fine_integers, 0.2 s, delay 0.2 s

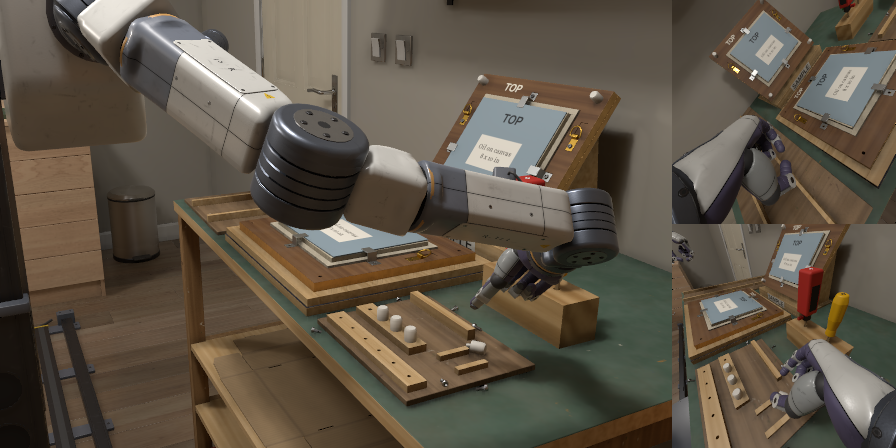R 501 -404 108, -37 49 -79, 80 60 0, 16, tips 15 25 125, 15 68 126, 6 44 74, -10 40 66, -21 39 59. L 451 323 203, 0 0 -100, -90 43 0, 5, tips 18 -33 106, 18 -61 108, 6 -43 74, -10 -40 66, -21 -39 60. Base. Camera -76 -1114 493, 42 85 -30, 90 -44 0
50129,-40406,10779,-11313,-22577,-3835,1593,1521,2516,12456,1529,6850,12551,589,4367,7386,-1018,3979,6622,-2121,3895,5931,45108,32260,20251,16682,-26575,7,481,1776,-3255,10616,1793,-6136,10761,648,-4336,7447,-989,-4016,6601,-2150,-3949,5960,0,0,0

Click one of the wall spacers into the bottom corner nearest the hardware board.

50539,-40183,8182,-11205,-22618,-3806,1568,1521,2534,12465,1511,6869,12530,578,4386,7415,-1024,3976,6614,-2119,3964,5856,45110,32113,20297,16684,-26581,-8,518,1767,-3249,10616,1784,-6093,10744,641,-4411,7430,-994,-4005,6632,-2129,-3951,5967,0,-1,-3
